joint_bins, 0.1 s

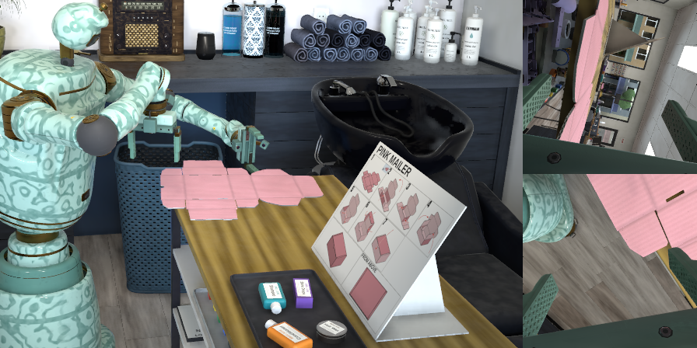R joints 107 38 -73 123 148 -127 40, 411 -125 133, 0 6 -100, 100 2 0, 110. L joints 62 60 -64 84 -17 42 -29, 628 250 43, 55 -83 -6, 3 -5 100, 110. Torso joints 220. Base. Camera 996 -1985 741, -15 94 -32, 98 17 4

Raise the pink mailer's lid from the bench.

128 128 128 128 128 128 128 254 130 126 127 127 127 126 130 255 128 128 128 128
